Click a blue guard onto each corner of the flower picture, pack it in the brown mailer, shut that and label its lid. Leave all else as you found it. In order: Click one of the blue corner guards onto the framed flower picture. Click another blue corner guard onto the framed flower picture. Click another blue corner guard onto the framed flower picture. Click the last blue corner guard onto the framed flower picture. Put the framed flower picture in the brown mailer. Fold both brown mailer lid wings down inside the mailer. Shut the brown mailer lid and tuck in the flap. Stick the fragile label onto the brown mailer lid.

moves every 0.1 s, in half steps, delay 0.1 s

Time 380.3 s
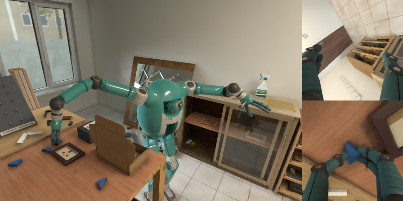C523 R365653460484599495531500405018t500482645i512517647m488518647e407585530 L683625513571561466481563575126t500575645i512426647m488426647e663619597

hold
hold
R509474493t500510497
R522450480500502500500
R548458455500504500500t500510496i500492497
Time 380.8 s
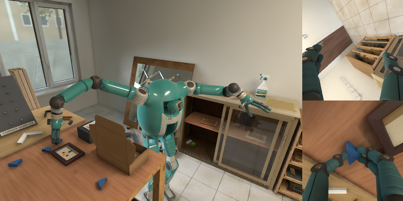C523 R367648458484599495531500405018t500482646i512517647m488518647e407584529 L683625513571561466481563575126t500575645i512426647m488426647e663619597

R571480429500506500500
R576490409500510500500t500511496i500491497m500492497
R569490400500512500500
R561490396500512500500
R557494394500512500500
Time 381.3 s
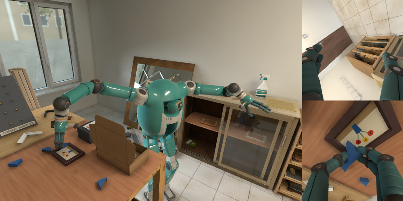C523 R384644437484599497523500403017t500483646i512517647m488517647e411587515 L683626512571561466481563575126t500575645i512426647m488426647e663619597

R560506395498510501500t500511496i500490497
R561516406500510503500
R540512444
R515504480500502500500
hold
